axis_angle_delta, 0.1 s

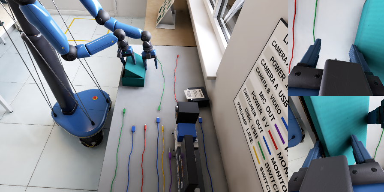R 487 0 869, 24 1 -97, 97 1 24, 68. L 642 21 825, 23 -34 -91, -97 -1 -24, 68. Base. Camera 684 -1035 1720, -6 65 -75, 100 10 1

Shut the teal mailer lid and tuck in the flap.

right position: -0.2 -0.1 -0.9; rotation: -0.02 -1.00 0.00 4.3; gripper: 6.7
left position: 0.0 0.1 -0.2; rotation: 0.60 -0.52 -0.60 0.1; gripper: 6.9
base: 0.0 0.0 0.0
